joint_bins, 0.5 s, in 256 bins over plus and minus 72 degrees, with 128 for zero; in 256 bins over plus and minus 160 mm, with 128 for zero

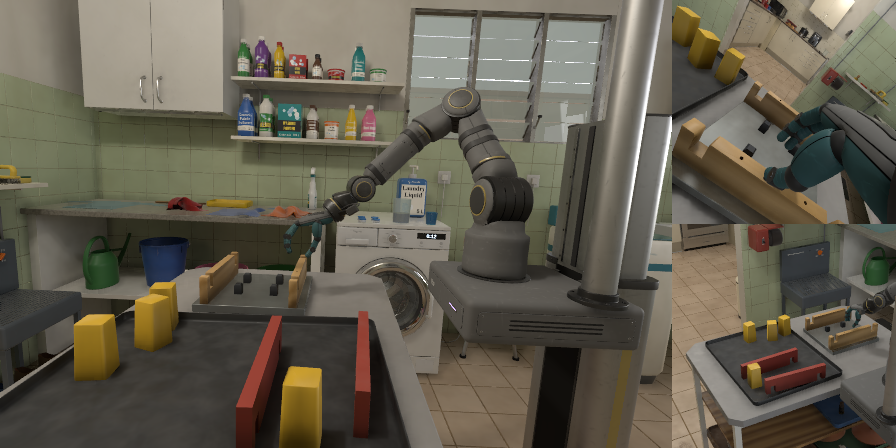R joints 81 33 62 127 -45 -4 16, 492 -84 123, 20 19 -96, 98 -2 20, 33, tips 10 22 104, 18 67 105, 3 68 106. Torso joints 550. Base. Camera 397 785 325, 1 -99 -15, -100 -2 4

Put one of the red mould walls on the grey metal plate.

32 101 75 123 140 153 168 106 128 128 128 128 128 128 128 128 128 128 128 128 128
